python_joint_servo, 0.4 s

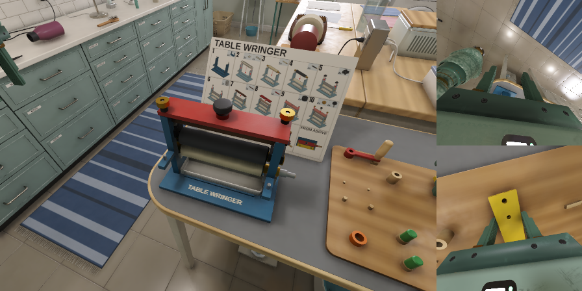R joints 104 57 -119 63 -114 86 -1, 538 -548 31, -7 -22 -97, -28 -93 23, 50. L joints 141 64 -117 83 -120 127 -116, 496 463 287, 0 1 -100, 100 5 0, 54. Torso joints 262. Base. Head 7 45. Camera 179 9 499, 70 8 -71, 12 -99 0
right.servo_j([1.822, 0.989, -2.084, 1.103, -1.983, 1.503, -0.017])
right.gripper.move(0.050)
left.servo_j([2.454, 1.121, -2.047, 1.443, -2.100, 2.214, -2.030])
left.gripper.move(0.054)
torso.move(0.262)
base.move(0.000, 0.000, 0.000)
head.move(0.117, 0.791)

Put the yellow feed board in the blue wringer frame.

right.servo_j([1.864, 0.997, -2.093, 1.119, -1.995, 1.543, -0.034])
right.gripper.move(0.040)
left.servo_j([2.455, 1.123, -2.047, 1.444, -2.101, 2.214, -2.031])
head.move(0.118, 0.791)
